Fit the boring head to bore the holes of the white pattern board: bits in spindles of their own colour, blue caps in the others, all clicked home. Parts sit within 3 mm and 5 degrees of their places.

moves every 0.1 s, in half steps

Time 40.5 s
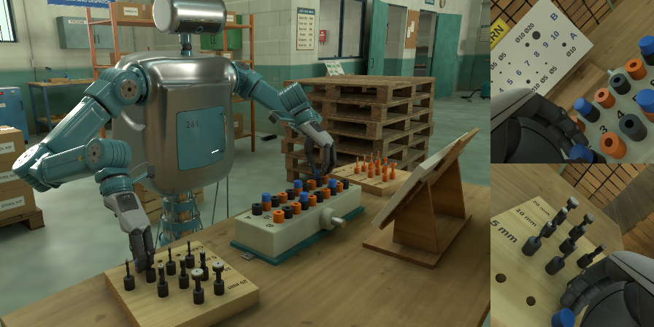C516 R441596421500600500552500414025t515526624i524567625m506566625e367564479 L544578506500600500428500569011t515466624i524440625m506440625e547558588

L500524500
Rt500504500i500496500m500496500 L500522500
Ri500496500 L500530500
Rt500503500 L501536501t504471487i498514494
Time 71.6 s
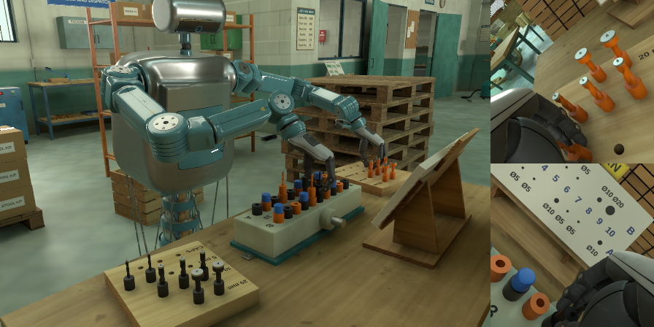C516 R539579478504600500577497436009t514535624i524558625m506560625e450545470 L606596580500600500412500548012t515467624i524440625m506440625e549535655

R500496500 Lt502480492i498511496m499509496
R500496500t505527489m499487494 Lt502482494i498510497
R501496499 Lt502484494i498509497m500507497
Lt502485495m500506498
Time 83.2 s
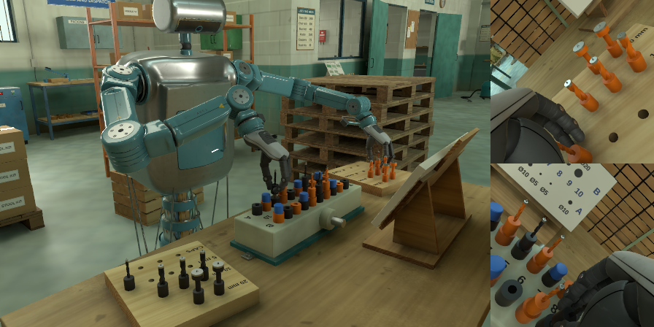C516 R511576472500600500572500430010t515535624i523560625m506559624e429547459 L614596586500600500434500575029t515475624i524432625m507432625e549536655

R500516500 L503498500t500496500i500505500m500504500
R499526501 Li500505500m500504500
R499526501 Lt500497500i500505500m500504500
R499528501 L500500500t500497500m500504500
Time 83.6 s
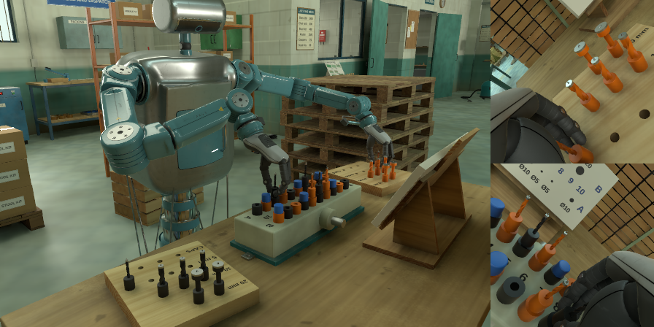C516 R511578472501600500572499430010t515535624i523560625m506560624e428548459 L614595586500600500434500575020t515471624i524437625m507436625e549536655

R501528501 Lt500497500
Lt500497500
R500514500t503528488i498487495m499488495 Lt500496499i499503499m500502499
R500506500 Lt501486495i498509497m499507497
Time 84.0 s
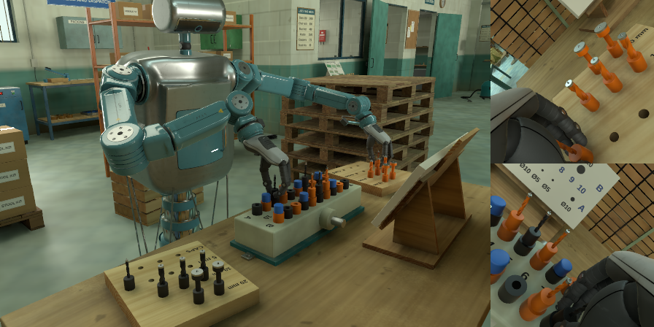C516 R511579472501600500572499430010t515534624i524559624m506559624e428548459 L614596587500600500434500575014t515469624i524439625m507439625e549536655

R500500500 Lt502477491i498513495m499511495
R500496500 Li498512496
hold
Rt503521492i498490497m500490496 Lt502481493
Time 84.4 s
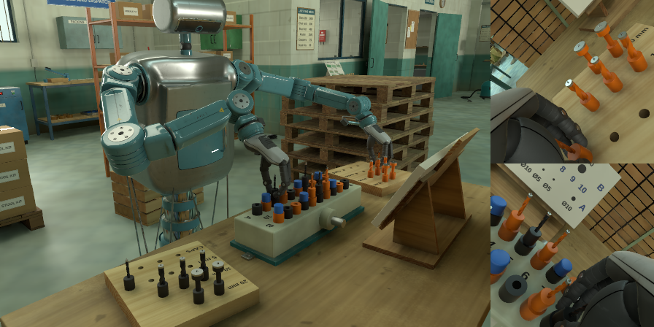C516 R511579472500600500572500430010t515535624i524559625m506560624e428548459 L614596586500600500434500575010t515466623i524441625m506441624e549535655

Rt503522491i498489496 Lt502483494i498510497m500508497
Rt503525490i497487496m499488495 Lt502485495i498509497m500506498
Rt502520493i498490497m499490496 L500498500t502487496i499508497
Rt501507498i499497499m500497499 L500484500
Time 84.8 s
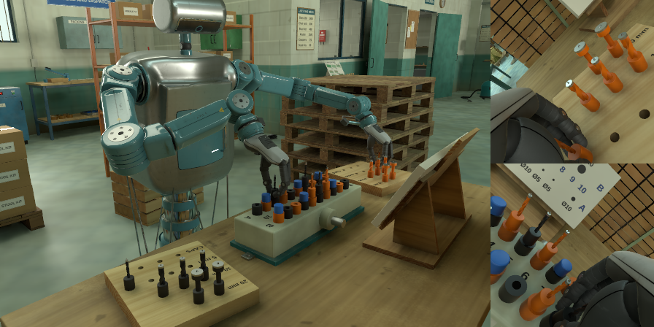C516 R511579472500600500572500430010t515535624i524560625m506559625e428548459 L614595586500600500434500575011t515467623i524441625m506441625e549535655

Rt500499500i500501500m501501500 L500468497t502486495
Rt500499500i500502500m501502500 L488458486
R500498500t500499500i500502500m500502500 L473456470
R499488499t500498500i500502500m500503500 L457456450
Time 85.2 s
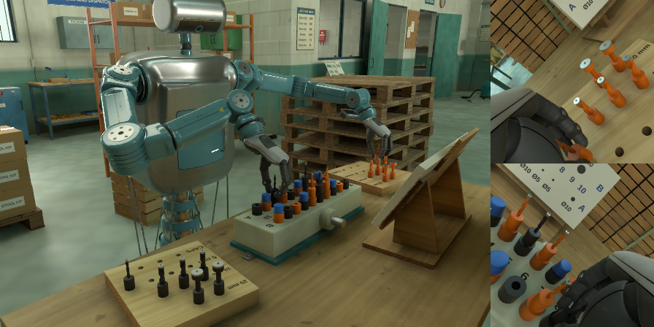C516 R511578472500600500572500430015t515532624i524562625m507562625e428548459 L611588583500600500434500575011t515467623i524441625m506441624e549533656

R498476496t500494500i500505500m500506500 L443454435500498500500
R489472482500504500500t500493500i500506500 L436456425
R479474467500508500500t500495500m500504500 L433460422500498500500
R466480448500514500500e467484483 L431464421
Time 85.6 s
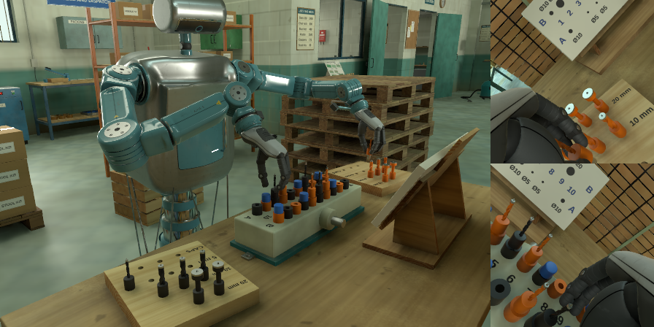C516 R509573468500600500570500428027t515526624i524568625m507568625e427546458 L599579568500600500433500574011t515467623i524441625m506441625e551535652

R459488435500522500500e458482481 L431468421499498501500
R454496429500526500500 L430472420499496501500
R457500428500528500500 L430474420e522522431
R457504431500530500500 L430476420500498500500e520518424
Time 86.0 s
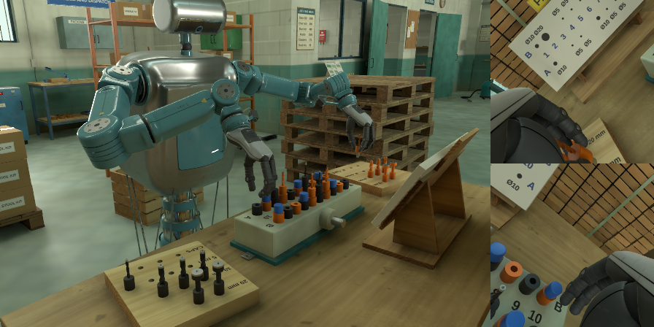C516 R500571454500600500556500417028t515525624i524568625m507568625e418543455 L584572552500600500431500573011t515467623i524441625m506441625e556540640

R459504435499530501500 L431478418
R460506437499530501500 L428480418500498500500
R462508438500530500500 L428482418501498501500
R462508438500530500500 L428482418
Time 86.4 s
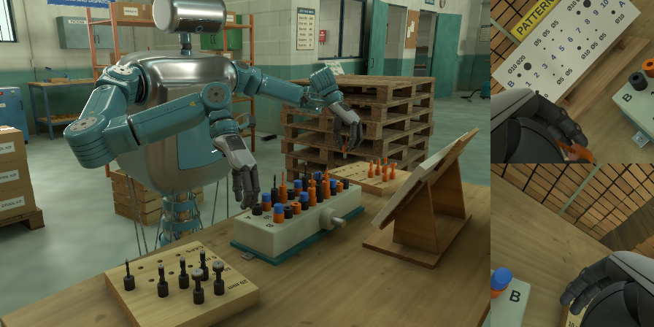C516 R492573440500600500537500407028t515525624i524568625m507568625e412542454 L569568534500600500430500572011t515467623i524441625m506441625e558544621

R462508438500530500500 L430484417500498500500
R460508437500530500500 L428486418
R459512433499530501500 L428490418500498500500e485498400
R456514430499528501500 L428498418500498500500e477496403
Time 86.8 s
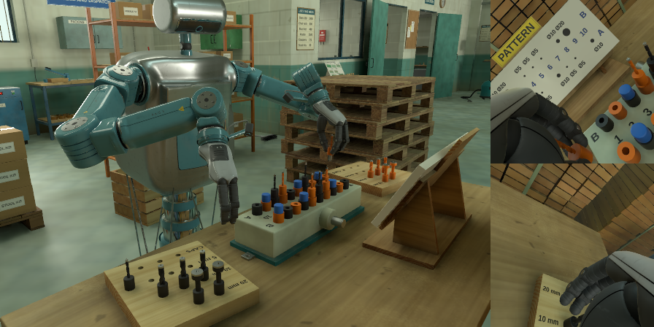C516 R483575426500600500515500401028t515525624i524568625m507568625e407542453 L553565517500600500429499571011t515467623i524441625m506441625e556545599

R457514431500524500500 L431506421500498500500e472500409
R463514439500518500500 L440520432e468508428
R472516453500514500500 L454532447497498500500e471514449
R482514470499508499500 L472536469
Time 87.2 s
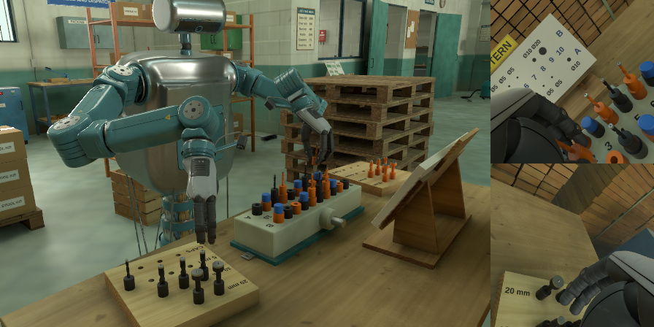C516 R475578414500600501501501400028t515525624i524568625m507568625e404541453 L541569502500600500428500569011t515467623i524441625m506441625e550546583

R488514484497504500500 L488532486
R494510492 L497518497
L500506500
R500500500 L500500500
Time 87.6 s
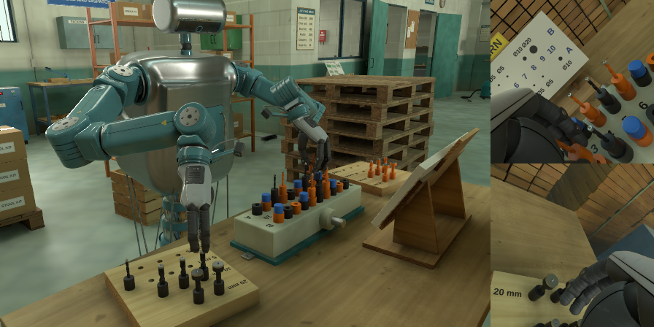C516 R473580411500600500499500400028t515525624i524568625m507568625e403542454 L539573501500600500428500569011t515467623i524441625m506441625e549548582

hold
R500502500 Lt502483494i497510496m499508496
R501522501 L500502500t503477491i497513495m499511494
R501544501 L500506500t503476490i497514494
R503556500 L500510500t504475490i498515494m500512494
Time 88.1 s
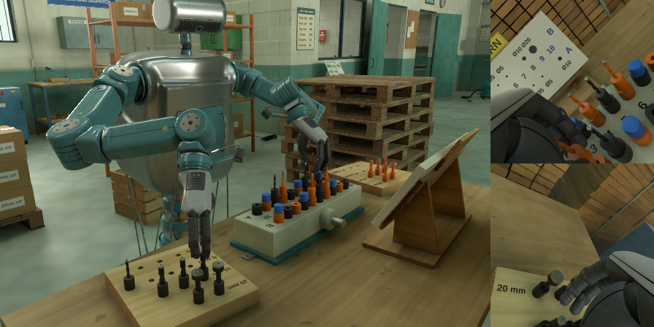C516 R474584411500600500499500400028t515525624i524568625m507568625e403544454 L539574501500600500428500569010t515466623i524441625m506441624e549549582

R500558500e497514506 L501512501
R500550500 L501514501
R499538499 L500514500t503474490i496514495
R500520500
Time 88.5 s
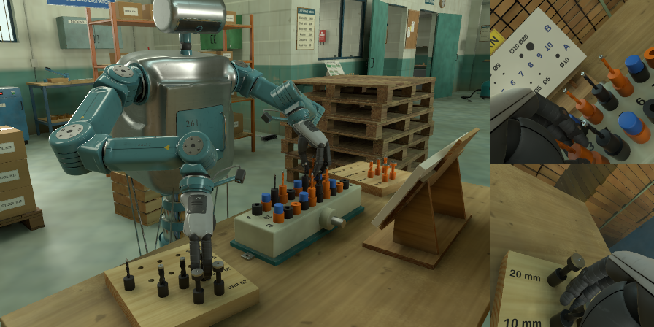C516 R474595411500600500499500400028t515525624i524568625m507568625e403547455 L539576501500600499428500569010t515466623i525442625m507441624e548550583

hold
hold
hold
R501502499t500503500i500497500m500497500 L500516500
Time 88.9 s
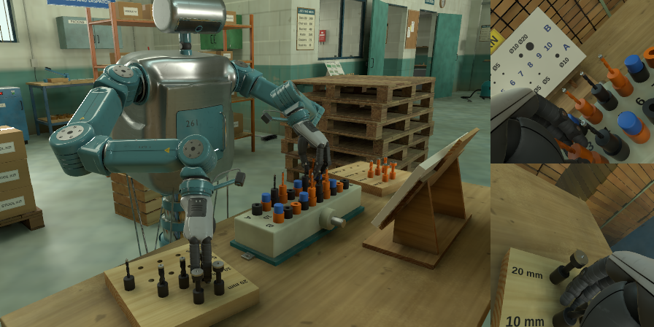C516 R474595411500600500499500400028t515525624i524568625m507568625e403547455 L539576501500600499428500569010t515466623i524442625m507441624e548550583

R500502497t500505500i500495500m500495500 L500526500
Ri500495500 L500528500
Rt500504500i500495500m500495500 L500528500
R501502499t500504500 L501528501
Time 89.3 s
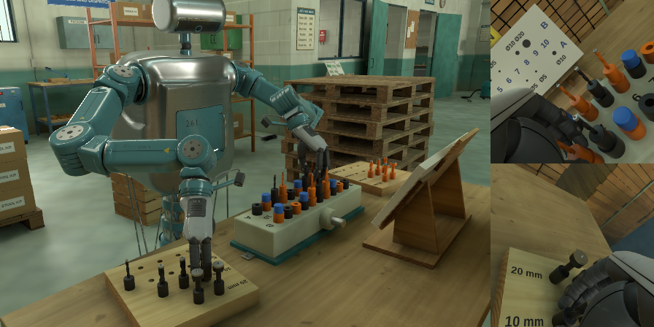C516 R474596411500600500499500400017t515531624i524562626m507562625e403547456 L539579500500600499428501569010t514467624i524443625m507441624e548552584

Rt501506499i499496499m500497499 Lt505474489
Rt500501500i500499500m500499500 L501514501
Rt501506498i499496499m500497499 L501506501
Rt501513496i499493498m499494498 L501502501
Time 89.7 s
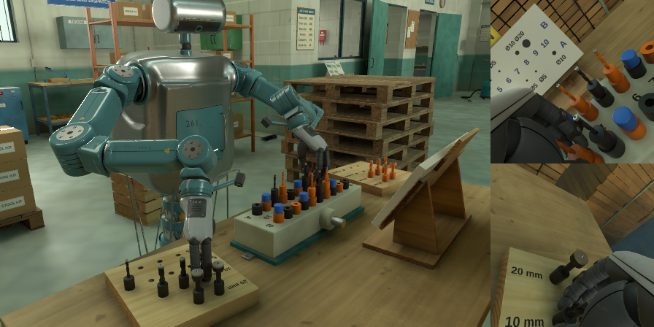C516 R474596411500600500499500400014t515532624i524561625m507561625e403547455 L539579501500600499428501569010t514467623i524442625m507441624e548552584

Rt501515495i499492497m499492497 L501498501503500500500
Rt501513496i499493498m500494498 L501496501
Rt501511497i499494498
Ri499495499m500495498
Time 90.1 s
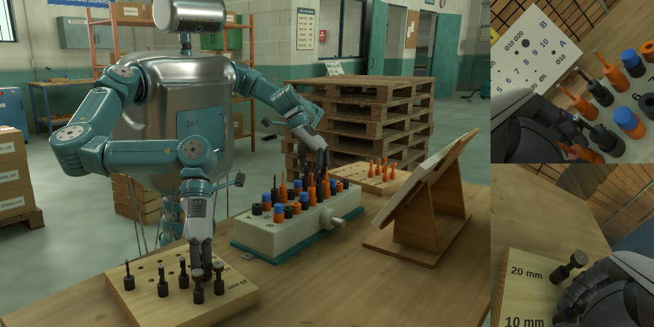C516 R474596411500600500499500400011t515533624i524559625m507560625e403547455 L539579501500600500428500569010t515467624i524442625m507441624e548551583

Rt501509498i499496499m500496499
R500498500t501509497m500496498 Lt502480493i498510496m499510496
R500484500t501515495i498493497m499493497 Lt501493498i499504499m500503499
R503466503t502517494i498492497m499492496 Lt500501500i500499500m500499500
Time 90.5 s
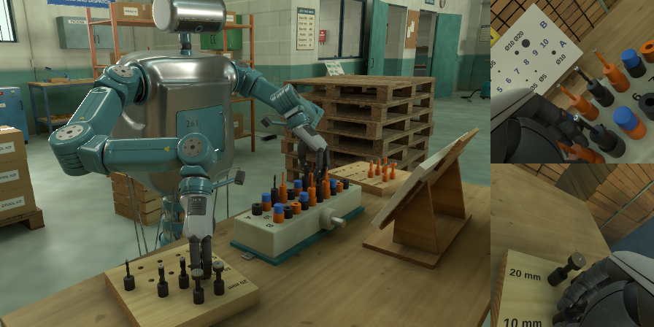C516 R474594411500600500499500400011t515534624i524559625m506560625e403547455 L539579501500600500428500569011t515467624i524441626m507441625e548551583

R509450514500498500500i498491497 Lt500501500i500499500
R520440529500494500500 Lt500501500i500498500m500498500
R533434549500488500500m500492497 L501486501t500502500i500498500m500498500
R544434567501482501500 L506472505t500505500i500493500m500494500
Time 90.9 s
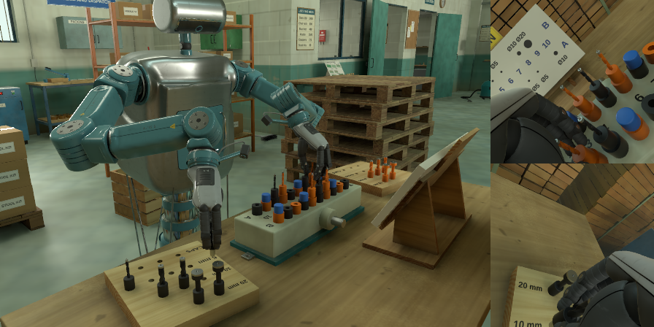C516 R479581419500600500505500400011t515534624i523559625m506559625e405544454 L539577501500600500428500569017t514470624i524438626m507438625e548551583

R552436577501476501500 L521468519500498500500t500507500i499492499m500494500
R553440578500474500500e535482494 L540474536500494500500t501504500i499494499
R555444580500470500500 L558484555500488500500i500498500m500497500e529488554
R556444581503468500500 L568490565500486500500
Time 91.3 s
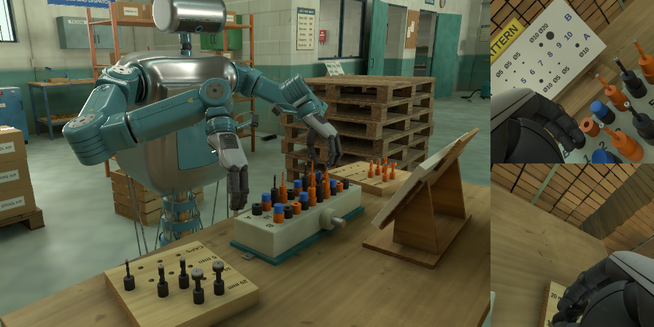C516 R490568435500600499525500403011t515534624i524559625m506559625e412540453 L549572510500600500424500565028t515475624i524431625m507432625e552548589

R555444582503466500500t500517494 L574496570500484500500
R555448582500464500500 L573502572500482500500
R556452584500464500500 L573506572500480500500
R556454584500464500500 L573508569501478501500
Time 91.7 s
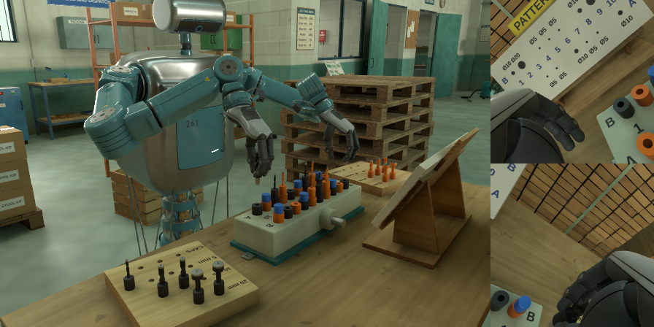C516 R502557453500600500549500413011t515534624i523559625m506560625e424538454 L564572525500600500416500554028t515475624i524432625m507431625e556548605

R559460586500464500500e557468509 L573508569501478501500
R561470588500464500500e554460509 L574510570500478500500e507488566
R561486588501466499500e556476516 L574510570500480500500e505486566
R558506585503472500500e556498524 L574512570501480499500e500488562
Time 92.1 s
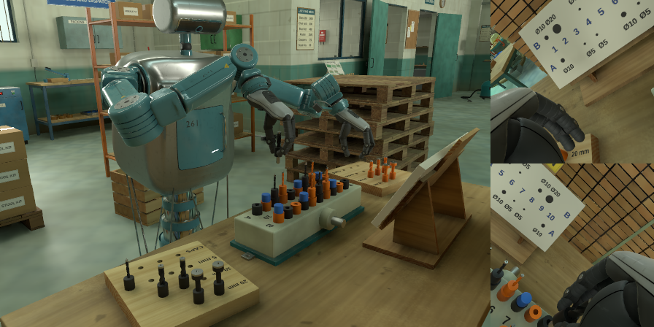C516 R515553472500600500570500428011t515534624i523559625m506560625e436532457 L580574540499600500409499541028t515475624i524432625m507431625e558546619

R547536573501478501500 L573514569501482499500e497488560
R538560556500484500500 L571514567500484500500
R524576538 L562516559500488500500
R514578521501496499500 L550516549500490500500
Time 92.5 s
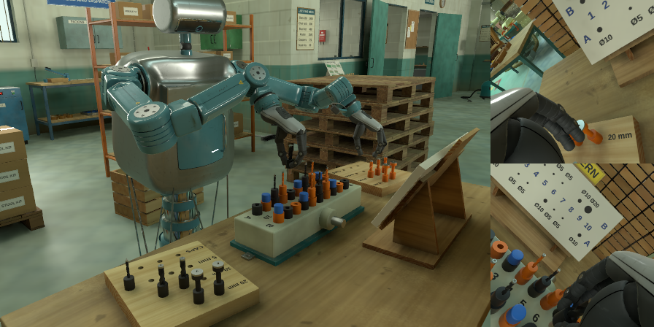C516 R522565483499600500576500435011t515534624i523559625m506560625e443537462 L594578553499600500405499531028t515475624i524432625m507431625e557544631

R506562508 L534516534
R501540501 L521514519
R500520500 L509510508501498499500
hold
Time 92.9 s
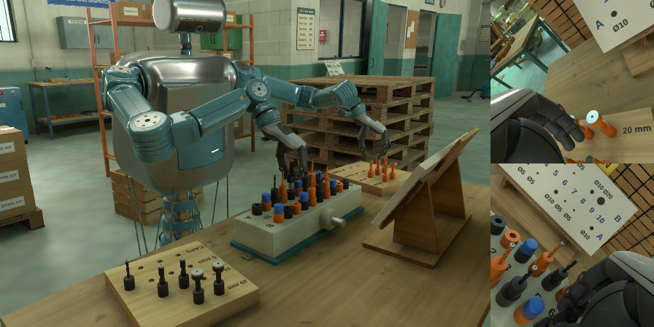C516 R523573483500600500577500436011t515534624i523559625m506560625e442543463 L598580557500600500404499528028t515475624i524432625m507431625e556543634

hold
L500500500
Rt501520493i499490496m499490495 L500504500
R500502500t502526490i498486495m499487494 L500522500
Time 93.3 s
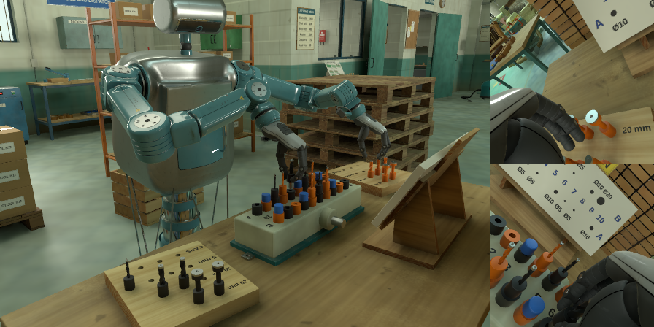C516 R523573483500600500577500436010t514534624i524559625m506559625e442543463 L598581557500600500404500528028t515475624i524432625m507431625e556543634

R500504500t502527489m499486493 L500542500
R500508500 L500556500
R500510500t503526489 L500560500
R500514500i497486494 L500550500
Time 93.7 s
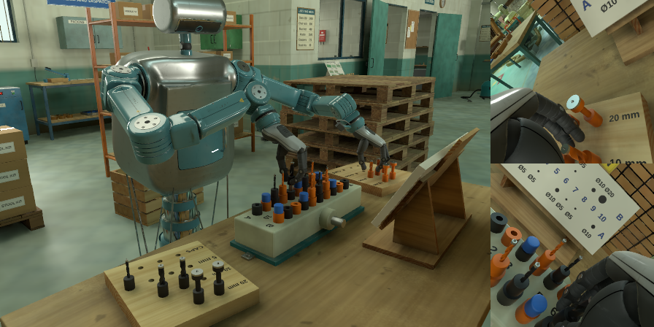C516 R523575483500600500577500436009t514535624i524559625m505559625e442543463 L598592557499600501404499528028t515475624i524432625m507431625e555547634

R500514500 L500536500
L500520500
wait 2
L500500500
R500506500 Lt500498501i500503500m499502501
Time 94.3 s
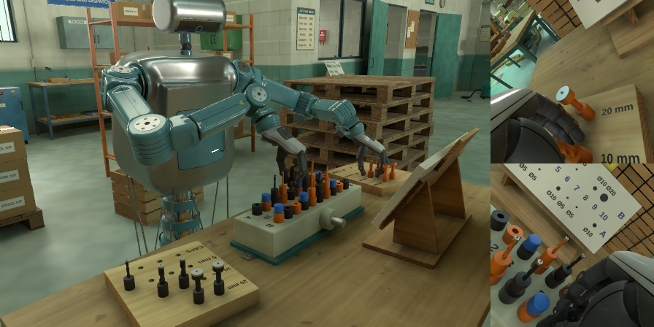C516 R523576483500600500577500436009t514535624i525558625m505559625e441544463 L598596557500600500404500528028t515475624i524432625m507431625e554549634

R500514500 Lt500496501i500505500m499504501
R499524501 Lt500495500i500505500m500505500
R500528500 Lt500494500i500505500m500506500
R500526500 Lt500496499i499502499m500502499
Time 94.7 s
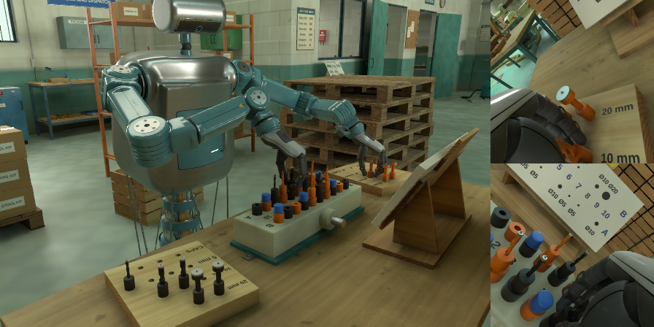C516 R523578483501600500577500436009t514535624i525558625m505559624e441545464 L598596557500600500404500528018t515470625i524437626m506437625e554549634

R499526499 Lt501487496i499506498m500506497
Lt500497499i500502499m500502499
R500510500 Lt501491498i499506499m500505499
R500502500 Lt502482494i498510497m499509497
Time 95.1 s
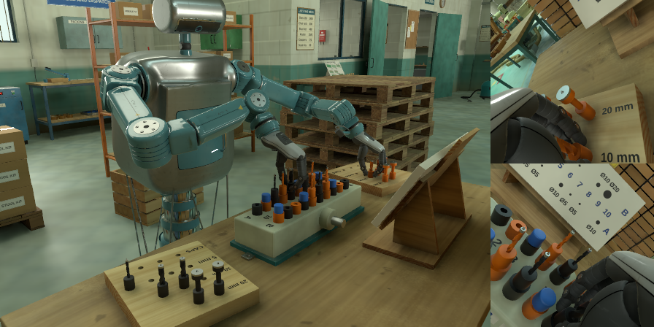C516 R522579483501600500577500436009t513534624i525557625m505559624e441546464 L598596557500600500404500528013t515467624i524439625m506439624e554549634

R500498500e501492496 Lt503475490i498513496m499512495
R500494500 Lt502482493i499509497m500507497
L503500500t501487496i499506498m500504498
R501494499 Lt501488496
